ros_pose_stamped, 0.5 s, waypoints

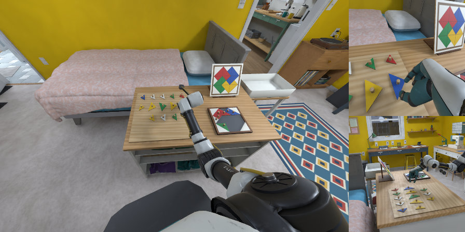R 623 -359 70, 40 24 -88, 53 -85 1, 12, tips 15 28 125, 15 65 126, 6 43 74, -10 40 66, -21 39 60. Base. Camera 100 -35 636, 59 -27 -76, -39 -92 3
pose: {position: {x: 0.6233, y: -0.3593, z: 0.0701}, orientation: {x: -0.932, y: -0.269, z: -0.234, w: 0.062}}
gripper: {position: 0.0117}
thumb: {thumb_x: 0.0146, thumb_y: 0.0276, thumb_z: 0.1246}
index: {index_x: 0.0149, index_y: 0.0651, index_z: 0.1257}
middle: {middle_x: 0.0065, middle_y: 0.0435, middle_z: 0.0742}
ring: {ring_x: -0.0096, ring_y: 0.0404, ring_z: 0.0662}
little: {little_x: -0.0213, little_y: 0.0387, little_z: 0.0599}
base: {forward: 0.0000, left: 0.0000, turn_left: 0.000}

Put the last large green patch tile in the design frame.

pose: {position: {x: 0.7023, y: -0.2260, z: 0.0658}, orientation: {x: -0.877, y: -0.432, z: -0.188, w: 0.094}}
gripper: {position: 0.0116}
thumb: {thumb_x: 0.0147, thumb_y: 0.0275, thumb_z: 0.1245}
index: {index_x: 0.0150, index_y: 0.0647, index_z: 0.1257}
middle: {middle_x: 0.0064, middle_y: 0.0434, middle_z: 0.0742}
ring: {ring_x: -0.0096, ring_y: 0.0404, ring_z: 0.0659}
little: {little_x: -0.0212, little_y: 0.0386, little_z: 0.0599}
base: {forward: 0.0001, left: 0.0000, turn_left: 0.000}
